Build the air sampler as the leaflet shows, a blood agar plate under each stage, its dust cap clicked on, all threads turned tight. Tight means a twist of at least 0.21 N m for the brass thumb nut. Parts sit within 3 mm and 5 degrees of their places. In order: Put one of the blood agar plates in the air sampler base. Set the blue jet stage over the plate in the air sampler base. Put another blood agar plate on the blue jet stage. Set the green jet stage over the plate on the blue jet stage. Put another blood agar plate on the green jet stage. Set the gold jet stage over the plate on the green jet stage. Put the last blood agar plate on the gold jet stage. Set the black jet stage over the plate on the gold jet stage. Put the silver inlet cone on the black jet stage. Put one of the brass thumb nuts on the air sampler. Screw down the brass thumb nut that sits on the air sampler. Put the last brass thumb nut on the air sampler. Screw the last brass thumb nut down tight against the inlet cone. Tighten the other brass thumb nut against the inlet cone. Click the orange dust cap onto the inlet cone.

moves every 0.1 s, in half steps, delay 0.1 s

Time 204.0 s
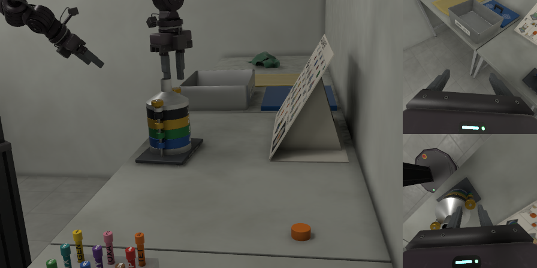C517 R478561578500600500572500569036e509450526 L411557644559570540556500417095e308464639

hold
R501508497
R501516497
R499522498
R500522500
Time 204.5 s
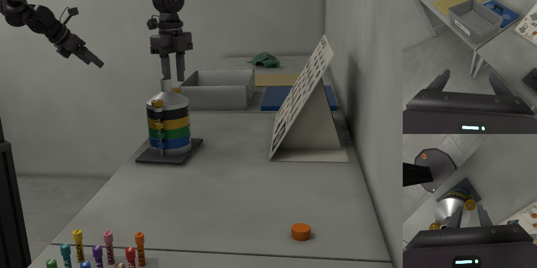C517 R478563578500600500572500569036e509451526 L411557644559570540556500417095e308464639

R500518500501500502500
R499514498
hold
hold
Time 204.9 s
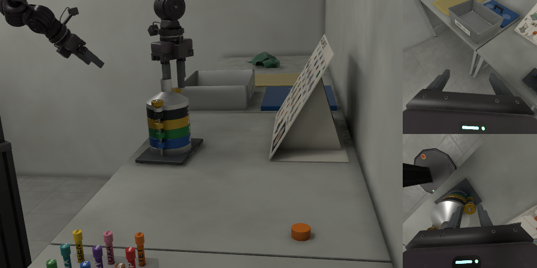C517 R478567579500600500572500569036e508454527 L411557644559570540556500417095e308464639

R501498497500500500481
hold
R501500497
hold
hold
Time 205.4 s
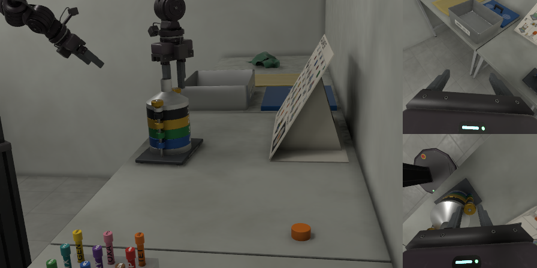C517 R478567579499600500572500569029e508454527 L411557644559570540556500417095e308464639

hold
hold
hold
R499500498500544500500
R499500498500588500500
